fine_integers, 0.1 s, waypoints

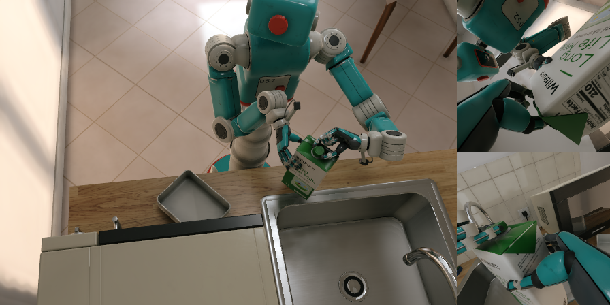R 356 18 1118, 62 74 -26, 77 -64 0, 54, tips 10 -5 82, 13 59 83, 3 59 83, -8 59 81, -19 69 67. L 370 42 1172, 35 -91 -20, 93 37 -4, 16, tips 10 -12 82, 10 -47 83, 4 -29 49, -6 -27 44, -14 -26 39. Camera 817 -290 2053, -46 12 -88, 14 99 6
35606,1760,111794,-19499,-9143,-14920,5396,1012,-460,8210,1317,5916,8306,266,5935,8330,-842,5927,8092,-1872,6894,6652,37027,4234,117227,10258,15572,-8840,1585,957,-1214,8243,991,-4671,8318,417,-2908,4857,-624,-2672,4357,-1394,-2579,3939

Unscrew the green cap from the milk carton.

35620,1769,111791,-19472,-9117,-14966,3918,1354,4034,7505,1280,3297,7898,266,4525,8099,-763,5384,8081,-1867,6898,6732,37035,4296,117207,10257,15573,-8843,0,1055,-2961,7835,1195,-3020,7808,414,-2915,4857,-632,-2709,4345,-1342,-2598,3880
